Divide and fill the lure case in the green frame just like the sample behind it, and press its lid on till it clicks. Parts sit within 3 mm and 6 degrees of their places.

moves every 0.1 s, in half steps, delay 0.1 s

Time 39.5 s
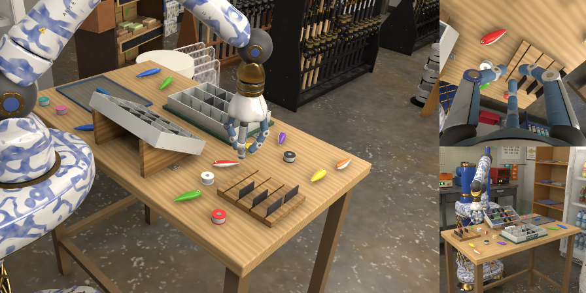C532 R524632463500600501574500433025t500480646i517510646m482510647e455527465

R510504431
R508508457
R505506478
hold
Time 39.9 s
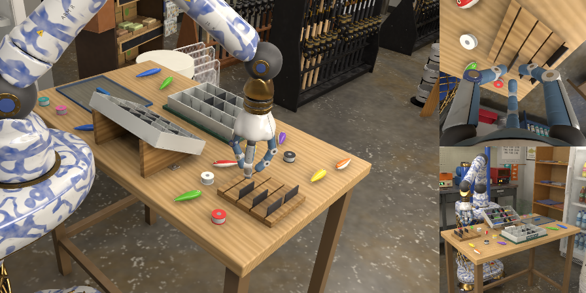C532 R526633450500600500574501433025t500480646i517510646m482510647e457528461

hold
hold
R498522502t500504500i496498500m505497500
R496544501500502500500
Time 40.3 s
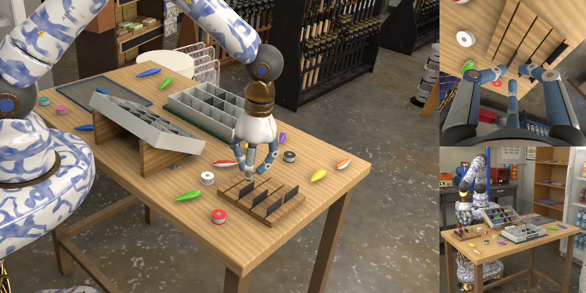C532 R526635450500600500574500433023t500481646i517510646m483510647e458528461

R496550501t500504500i496498500
R498540500t500504500i496497500m505497499
R498528500t500504500i496497500m505497499
R498520500t500504500i496497500m505497500
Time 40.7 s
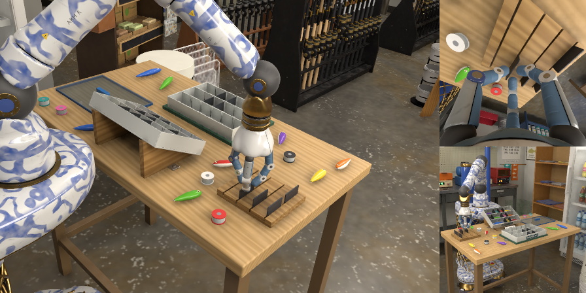C532 R525644450500600500574500432011t500486646i512507647m489506646e461532462

R500510500t500504500i496498500m504498500
Rt500504500i496498500m504498500
Rt500499500i495498500m505497500
Ri495497500
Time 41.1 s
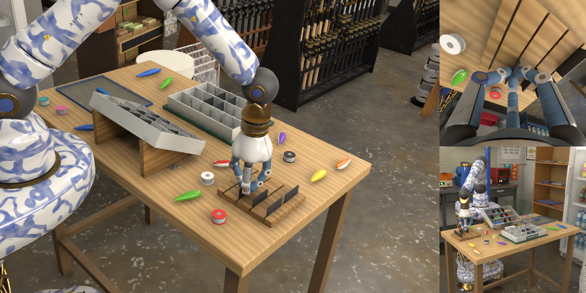C532 R525645450500600500574500432004t500489647i509505647m492505647e462532462

Rt500503499i497498498m503498498
R500496500t500508497i493495494m507495494
R500478500t500512495i488493491m512493491
R499454504t500512494i487492491m513492491
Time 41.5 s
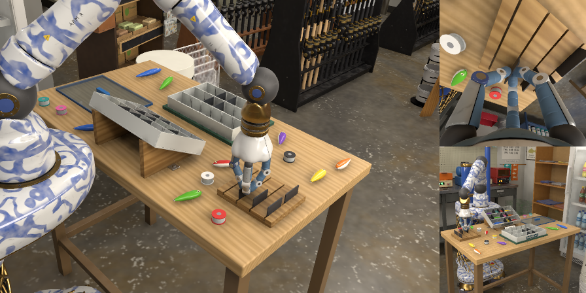C532 R525643450500600500574500432000t500490646i506504646m494504646e461531462

R499434520
R500428544
R501450581e472490539
R499476611
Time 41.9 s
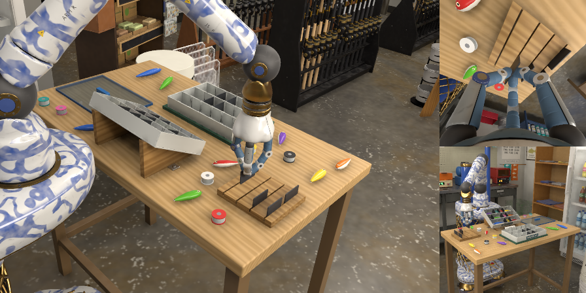C532 R525630459500600500574500432000t500490646i506504646m494504646e455527465

R501494627500502500500
R501500627500502500500
R501500627
R499500627
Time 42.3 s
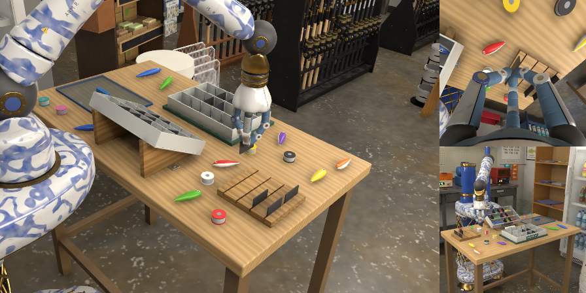C532 R526630483500600500573500432000t500490646i506504646m494504646e453531477

R499500627
R501500627502502500500
R501500627
R501500625
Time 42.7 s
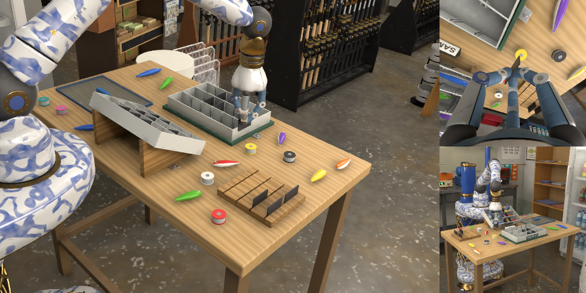C532 R526629514500600500572500431000t500490646i506504646m494504646e453540488

R500502615
R500506601
R501518569
R501528538
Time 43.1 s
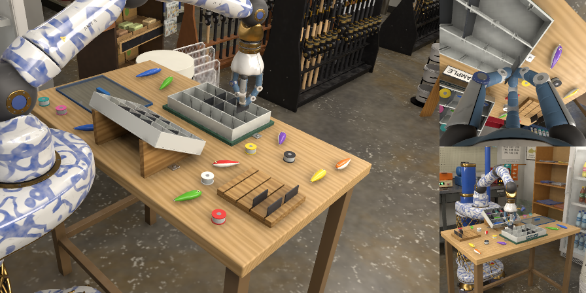C532 R526631535500600499572500431000t500490646i506504646m494504646e456552496

R500520514
hold
hold
hold
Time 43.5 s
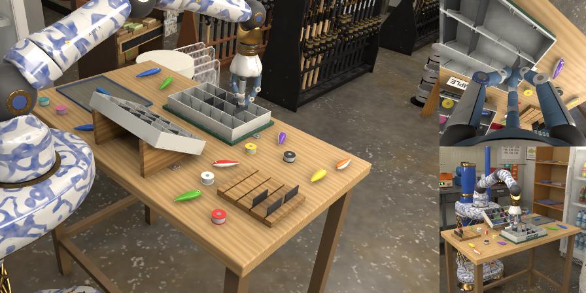C532 R526634536500600500572500431000t500490646i506504646m494504646e457554497

R501502496503500506500
R501504494507500511500
R501508496
R500512500
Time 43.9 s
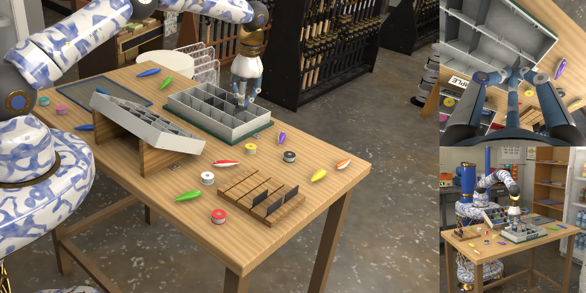C532 R526635536495600503572505431000t500490646i506504646m494504646e459555495

R498518502
R500524500
R500528498
R502534500
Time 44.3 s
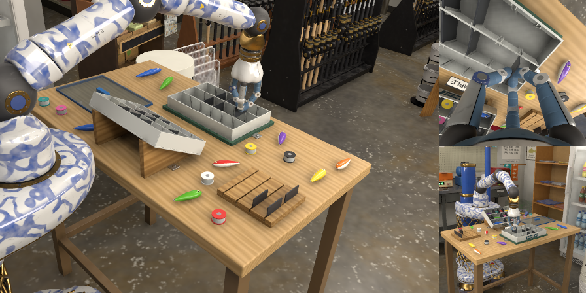C532 R526639536495600503572505431000t500490646i506504646m494504646e459557496

R500528500
R500518500
R500510500
hold
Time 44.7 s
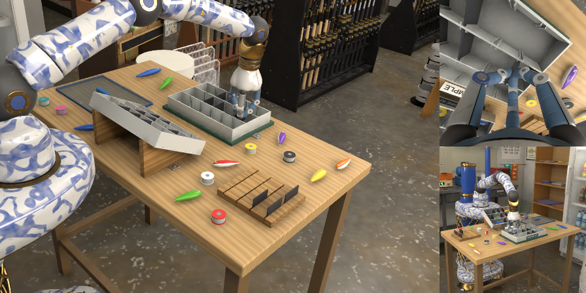C532 R526644536495600503572505431000t500490646i506504646m494504646e460559496

hold
hold
Rt500509495i490494493m510493492
R500500500t500501498i499499497m502499497
Rt500492500i508504500m491504500
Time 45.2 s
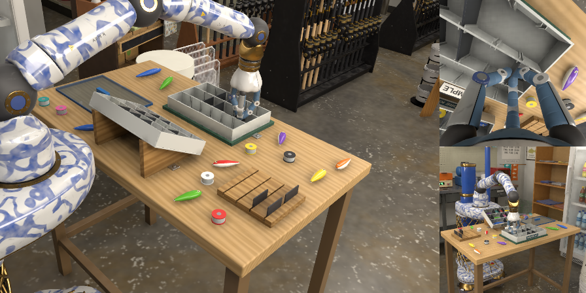C532 R526644536495600503572505431000t500490646i506504646m494504646e460558496

Rt500490500i512506501m488506501
R500496500t500490501
R500488500t500495500
R500468498t500499500m495503501
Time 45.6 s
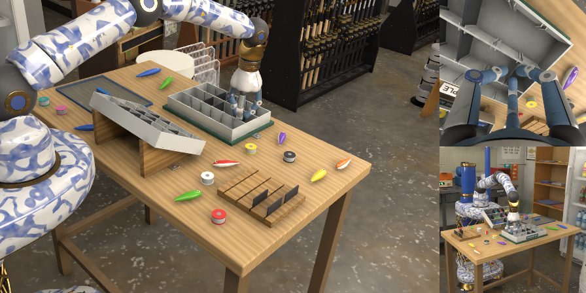C532 R526643536495600503572505431023t500479646i516509646m484509646e460558496

R501448490i502501501
R504446454m499501501
R507456416
R509474390498500500500m501500500
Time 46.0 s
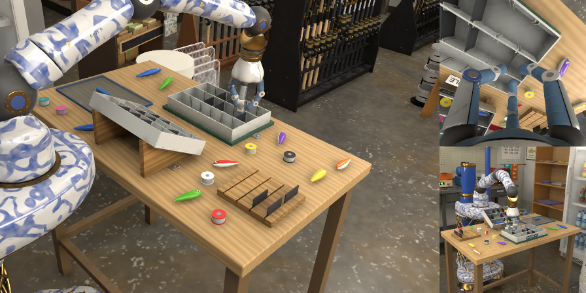C532 R526634530496600503572505431026t500479646i518510647m481511647e458549491

R509490378
R509500376498498498500
R509500374498498498500
R509500374496498497500
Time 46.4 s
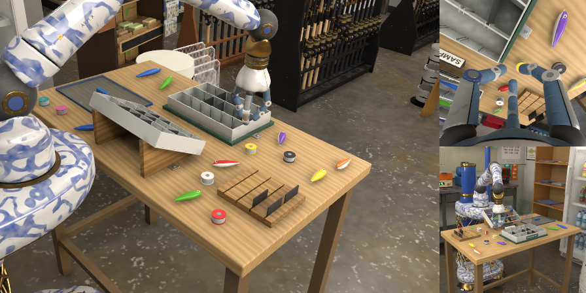C532 R528632500497600503573504432026t500479646i518510647m482511647e457538481

R511500374
R511498374496500497500
R511498374
R509500376498498498500
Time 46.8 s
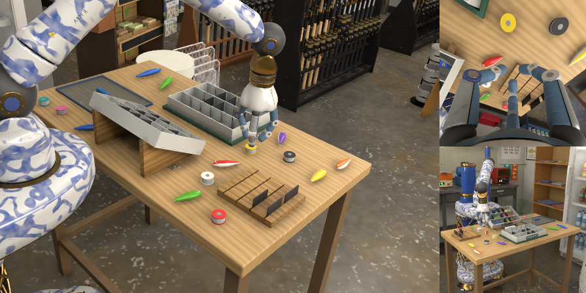C532 R530632474499600501573502432026t500479646i518510647m482511647e459533471

R511502378498498498500
R510500386
R508500400
R506504426498500500500
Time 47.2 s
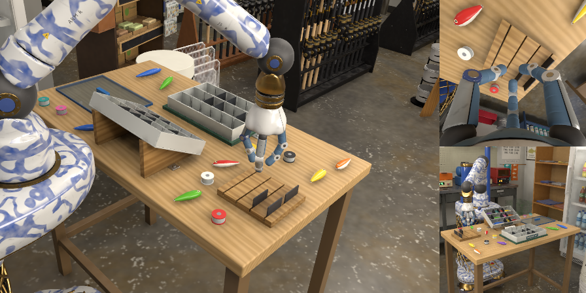C532 R532632452500600501574501433026t500479646i518510647m482511647e461531460

R503508452
R501506478
hold
hold
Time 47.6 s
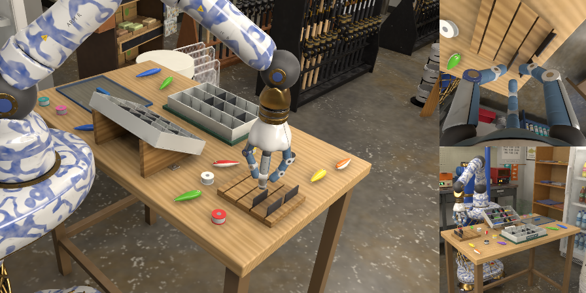C532 R533633443500600500574500433026t500479646i518510647m482511647e463532458

hold
R500522500t500504501i495497500m504497500
R500544500500502500500
R500548502t500505500i495497500m504497500
R498540502t500506500i495497500m505497500
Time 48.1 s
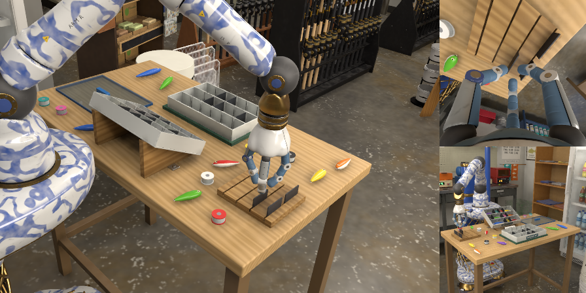C532 R533639443499600500573501432018t500483647i514508647m485509647e465535458

R498528500t500506500i495497500m505497500
R500520500t500505500i495497500m505497500
Rt500506500i495497500m505497500
R500502500t500501500m505497500
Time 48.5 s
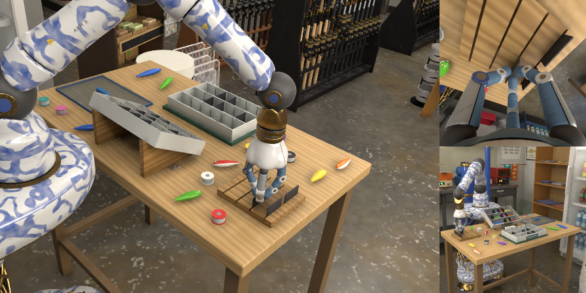C532 R533645443500600500574500432005t500489647i509505647m491506647e467537458

Rt500500499i500500499m506497499
Rt500506497i494496496m505496496
Rt500511495i489493493m508494494
R500496500t500514493i485491490m513492490e499500508
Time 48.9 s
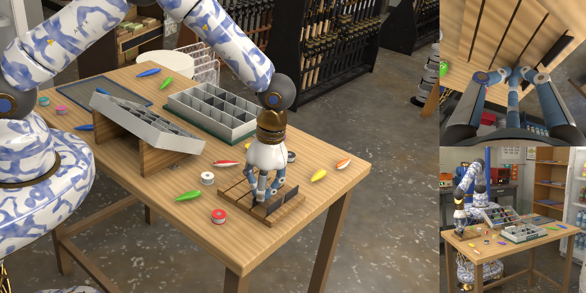C532 R533645443500600500574500432002t500490647i507505647m494505647e467537458

R500478500t500512494i486491491
R499456504
R493434519
R482428540
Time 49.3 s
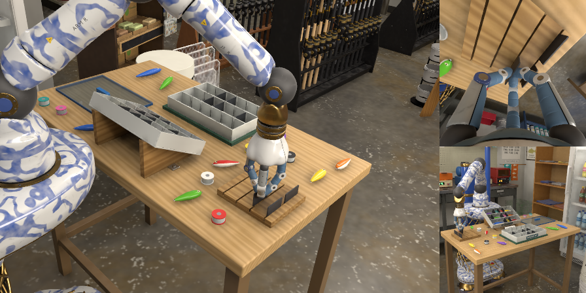C532 R532637445500600500573500432000t500491647i506505646m494505646e463533460

R470448575
R460476603
R454492617
R453498619
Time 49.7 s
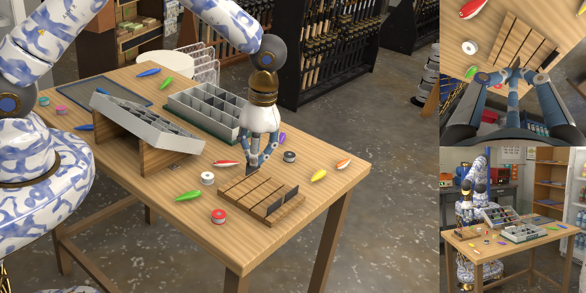C532 R524629465500600500574500432000t500491647i506505646m494505646e453526468

R454500617
R451500618
R451500618500502500500
R453500619
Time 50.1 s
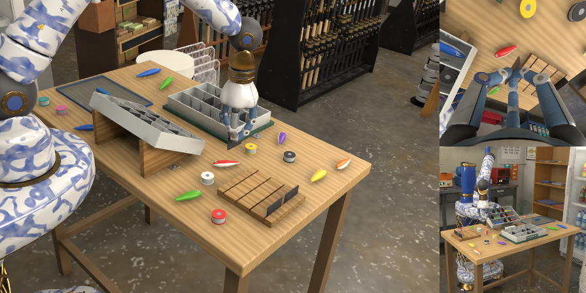C532 R516629486500600500573500432000t500491647i506505646m494505646e445525477

R453502619
R453500619502500502500
R451500618
R453500619
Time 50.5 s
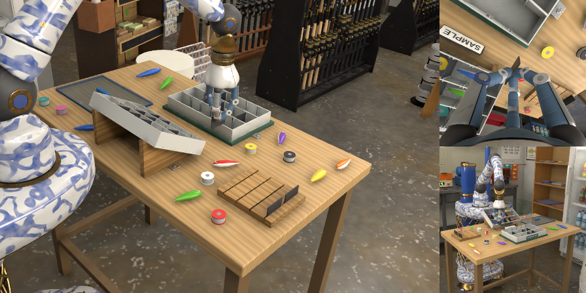C532 R505630515500600500573500431000t500491647i506505646m494505646e439527487

R453500619
R454500617
R455502607
R463504594
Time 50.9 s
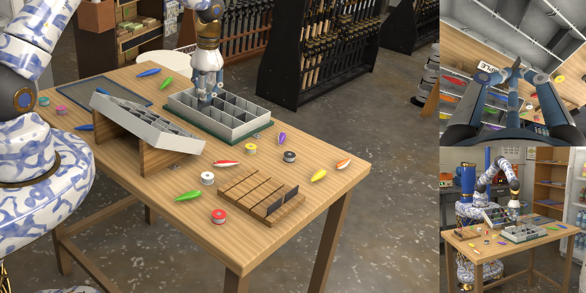C532 R496630537500600499573500431000t500491647i506505646m494505646e435533497

R475516563
R487526535
R496520514
R497508504
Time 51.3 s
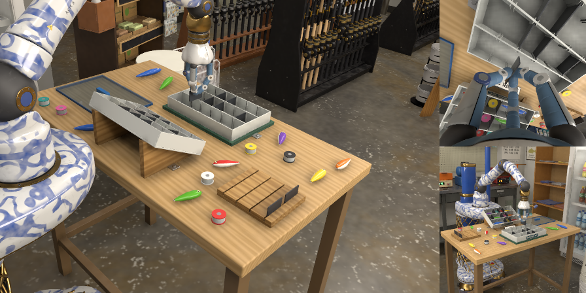C532 R491634549500600500573500431000t500491647i506505646m494505646e434538501

hold
hold
R503500496506502503500
R505502497509502505500
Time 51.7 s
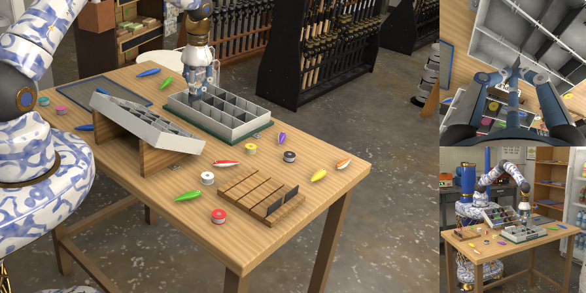C532 R491634549500600500573500431000t500491647i506505646m494505646e435538501

R503506496
R500512498
R500520500t500512494m511492492
R500524500
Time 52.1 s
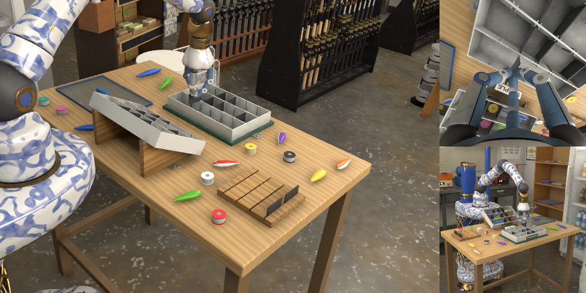C532 R491636549498600504572505431000t500491647i506505646m494505646e436538500

R500528500
R500530500
R500526500
R500520498
